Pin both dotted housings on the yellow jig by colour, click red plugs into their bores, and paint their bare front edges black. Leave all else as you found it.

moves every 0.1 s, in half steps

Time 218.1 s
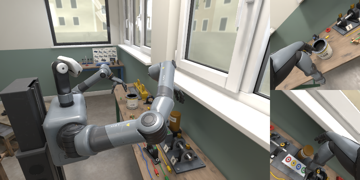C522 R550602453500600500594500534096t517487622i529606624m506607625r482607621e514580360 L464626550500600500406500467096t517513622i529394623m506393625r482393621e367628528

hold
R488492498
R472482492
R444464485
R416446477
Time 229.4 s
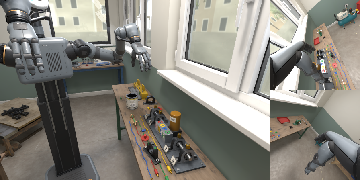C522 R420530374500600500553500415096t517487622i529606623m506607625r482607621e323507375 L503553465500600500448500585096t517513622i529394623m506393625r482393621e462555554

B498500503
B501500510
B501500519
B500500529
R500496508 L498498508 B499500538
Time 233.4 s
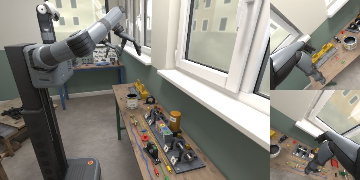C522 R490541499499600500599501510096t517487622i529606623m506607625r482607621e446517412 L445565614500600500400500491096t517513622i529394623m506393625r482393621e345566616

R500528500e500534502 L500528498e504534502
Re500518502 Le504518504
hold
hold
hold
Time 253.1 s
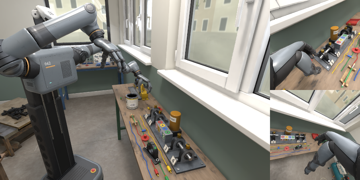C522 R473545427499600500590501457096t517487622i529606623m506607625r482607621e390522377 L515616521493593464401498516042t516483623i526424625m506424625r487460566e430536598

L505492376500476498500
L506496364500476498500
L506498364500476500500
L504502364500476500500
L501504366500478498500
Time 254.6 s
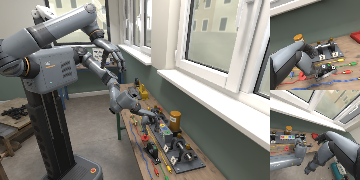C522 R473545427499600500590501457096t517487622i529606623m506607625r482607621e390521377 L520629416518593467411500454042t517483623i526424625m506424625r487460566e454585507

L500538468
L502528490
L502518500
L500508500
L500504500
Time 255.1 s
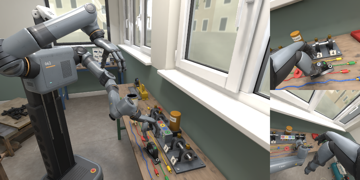C522 R473545427499600500590501457096t517487622i529606623m506607625r482607621e390521377 L520634413518593467413500451042t517483623i526424625m506424625r487460566e451583499

hold
hold
L500500502
hold
hold
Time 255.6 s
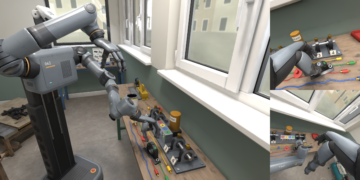C522 R473545427499600500590501457096t517487622i529606623m506607625r482607621e390522377 L521634413518593467413500451042t517483623i526424625m506424625r487460566e451583499

L504516496500502500500
L506534492
L504538494500502500500
L500534498t500497500i500504500m500503500
L498528500t500491500i499509500m500508500
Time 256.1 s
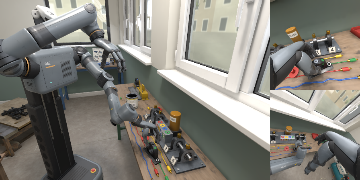C522 R473545427499600500590501457096t517487622i529606623m506607625r482607621e390522377 L521643412518593467412500453040t517482624i526426625m506425625r487460566e449584496

L498520500t500488500i499513500m500512500
L500510502t500489500i499514499m500512500
Lt500489500i499507499m500512500
Lt500499500i500502499m500501500
Lt502487496i499508498m500506497r500500499
Lt504472489i499516495m500512493r500500497
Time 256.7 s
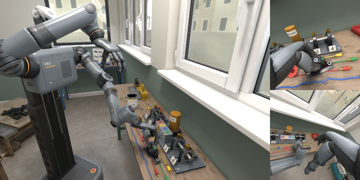C522 R473545427499600500590501457096t517487622i529606623m506607625r482607621e390522377 L521645412518593467412500453020t516472624i525436625m506436625r487460566e447584495

Lt505462482i498522492m500519490
Lr500500497
Lt505462482i498523491m500520491r500500497
hold
Lr500500497
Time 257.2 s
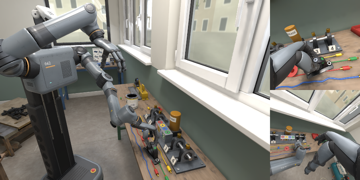C522 R473545427499600500590501457096t517487622i529606623m506607625r482607621e390522377 L521645412518593467412500453017t516470623i525438625m506437625r487460561e447584495

hold
Lt506463483i498521492m500518491r500499497
L502502500t506465484i498520492
L504502502t506466485m500517492r500499498
Li498519493r500499498
Lt506467486m500516492
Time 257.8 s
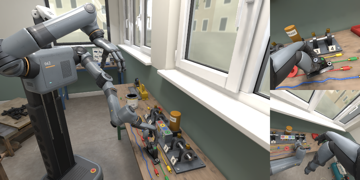C522 R473545427499600500590500457096t517487622i529606623m506607625r482607621e390522377 L521645412518593467412500453017t516471623i525438625m506437625r487458557e447584495

Lr500499499
hold
L500490500
L502468502t505468487i499518493
L502432514500502500500
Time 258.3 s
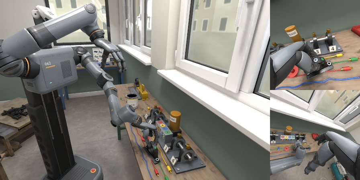C522 R474545427499600500590501457096t517487622i529606623m506607625r482607621e390522377 L522643412517593467412500453017t516471623i525438625m506437625r486457556e448584496

L496398540e549496575
L491382572500504498500m500515493e551500601
L491390596e541504614
L491412612500504500500e527508618
L491426620500506500500e517506622
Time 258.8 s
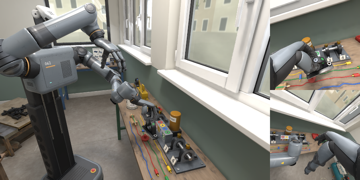C522 R474545427499600500590501457096t517487622i529606623m506607625r482607621e390521377 L520620429517593467411500455017t516471623i525438625m506437625r486457556e459586523

L491436624500506500500e505502622
L489442626e495496620
L489448628500504500500e487490620
L489454630500504500500e477484622
L489458632500504500500e465476624
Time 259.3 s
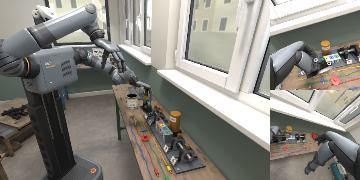C522 R474545427499600500590501457096t517487622i529606623m506607625r482607621e390522377 L517606467515593466409500459017t516471623i525438625m506437625r486457556e456585556

L489462634500504500500e453468625
L489466634500504500500e441460621
L488470636500504500500e429450617
L487472634500504498500e417444609
L487476632502504498500
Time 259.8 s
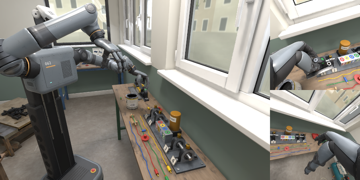C522 R474545427499600500590501457096t517487622i529606623m506607625r482607621e390521377 L513599505514593465407500462017t516471623i525438625m506437625r486457556e437573589

L489478632502504500500
L489480634500504500500
L491484634500504498500
L490488638502504498500
L490492636
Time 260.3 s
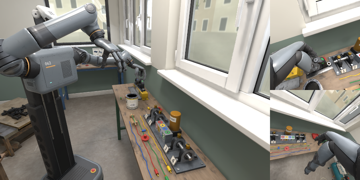C522 R474545427499600500590501457096t517487622i529606623m506607625r482607621e390521377 L510596541512593465406500467017t516471623i525438625m506437625r486457556e408573602

L492496636500502500500e424510509
L492502638500502500500e434504505
L493506634502504500500e444502503
L493514634502504500500e456500502
L493522630e470500500
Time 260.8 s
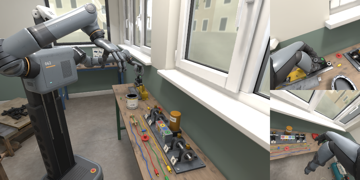C522 R474545427499600500590501457096t517487622i529606623m506607625r482607621e390521377 L508600579511593464404500470017t516471623i525438625m506437625r486457556e391574603

L493534626500502500500e482504498
L497548620500504500500e496506498
L499558598502504500500e506510496
L501562568e512510496
L502552538e510510496
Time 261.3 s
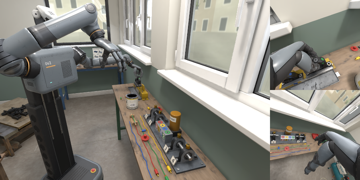C522 R474545428499600500590501457096t517487622i529606623m506607625r482607621e390521377 L507615608509593464404499473017t516471623i525438625m506437625r486457556e390577602

L502534514500500498500e508510496
L500516502
L500502498
L498494498502500500500
hold
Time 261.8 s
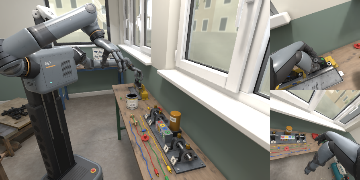C522 R474545427499600500590501457096t517487622i529606623m506607625r482607621e390521377 L508621610510593464404500473017t516471623i525438625m506437625r486457556e391578602

L498494500
hold
hold
L498492498
hold
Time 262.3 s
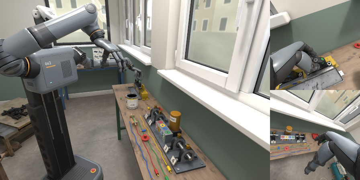C522 R474545427499600500590501457096t517487622i529606623m506607625r482607621e390521377 L508622610510593464404500473017t516471623i525438625m506437625r486457556e391578602

hold
hold
L496490498
L494490496t507469487
hold
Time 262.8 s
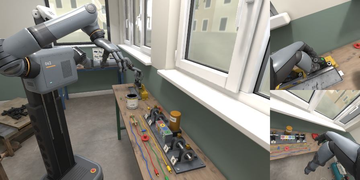C522 R474545427499600500590501457096t517487622i529606623m506607625r482607621e390521377 L507621610510593464404500473017t516471623i525438625m506437625r486457556e390578602

hold
L498492500
hold
L500494500498500500500
L504496498
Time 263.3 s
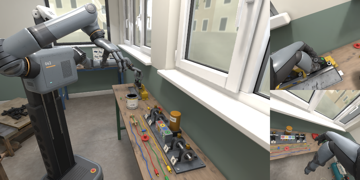C522 R474545427499600500590501457096t517487622i529606623m506607625r482607621e390521377 L507621610510593464404500473017t517471624i525438625m506438625r486457556e391578602

L508496498
L510496498498500500500
L508498498
L508498498498500502500t504468486
L508498498
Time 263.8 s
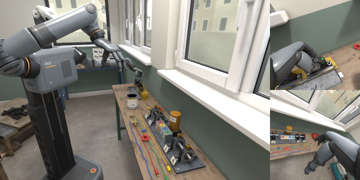C522 R474545427499600500590501457096t517487622i529606623m506607625r482607621e390521377 L510622609509592462404499473017t517471624i525438625m506438625r486457556e394579602

L508496498
L508496498
L508496498498500500500
L506500498
L502502500
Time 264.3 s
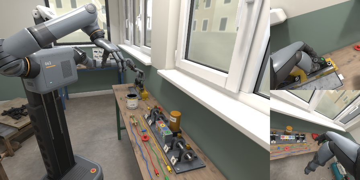C522 R474545427499600500590501457096t517487622i529606623m506607625r482607621e390521377 L513624609509592461404498473017t516471623i525438625m506438625r486457556e397579601

L498504500
L498504498
L498504498
L498502500
L496506500
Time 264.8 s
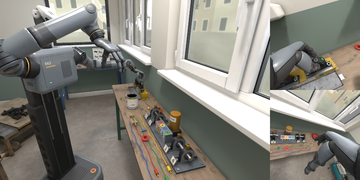C522 R474545427499600500590501457096t517487622i529606623m506607625r482607621e390521377 L513626609509592461404498473017t516471623i525438625m506438625r486457556e397580601

L496510500t506467486m500516492
L498514502
L498516504
L496518506
L500496504500500500500t503465485i498520492
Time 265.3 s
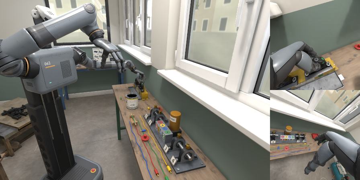C522 R473545427499600500590501456096t517487622i529606623m506607625r482607621e390521377 L514627608509592461403499474017t519471623i525437625m506439624r486457556e398581600

hold
hold
hold
hold
hold
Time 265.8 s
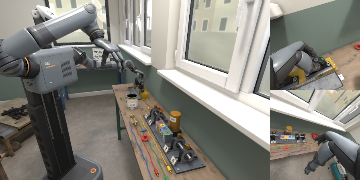C522 R473545427499600500590501457096t517487622i529606623m506607625r482607621e390521377 L514627608509592462403499474017t518471623i525438625m506438624r486457556e398581600

L500490504
L498480502
L492476502
L486478500500498500500
R494500494 L488484500500498502500
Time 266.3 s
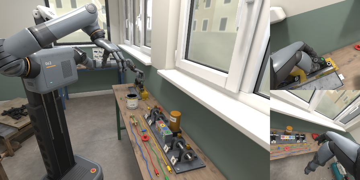C522 R474545428499600500590501457096t517487622i529606623m506607625r482607621e390521377 L512624609509592462404498473017t516471623i525438625m506438625r486457556e396580601

L494488498t505466485
hold
hold
hold
hold
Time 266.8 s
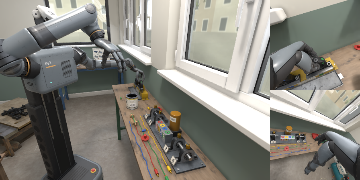C522 R474545427499600500590501457096t517487622i529606623m506607625r482607621e390522376 L512624609509592462404498473017t516471623i525438625m506437625r486457556e396579601

R496498498 L498492500
L502494500498502498500
L506494502498502496500
L506498502498502496500
L502502500
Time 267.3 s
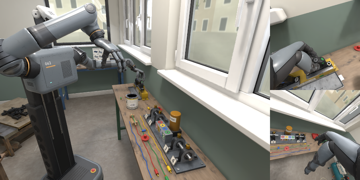C522 R474545427499600500590501457096t517487622i529606623m506607625r482607621e390521376 L513624609510591460403499474017t516471623i525438625m506437625r486457556e397580601

L498504500500500500500
R498500498 L496502502
L496502500
L498504500
L498506500
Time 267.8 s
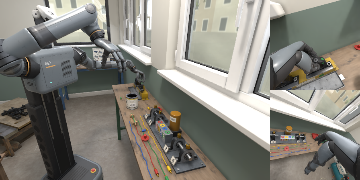C522 R474545427499600500590501457096t517487622i529606623m506607625r482607621e390522377 L513627609510591460403499474017t516471623i525438625m506437625r486457556e397581600

L498506500
L498504500
L498504500
R496498498 L498504498
L498504498
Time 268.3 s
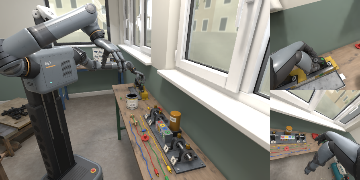C522 R474545427499600500590501457096t517487622i529606623m506607625r482607621e390521377 L513630609510591460403500474017t516471623i525438625m506438624r486457556e398582600

L498506500
L498510498
hold
Lt506465484
Lt506464484i498520492m500517493
hold
L498512498t504475491i499514495m500511495
Lt501494499i500503499m500503499
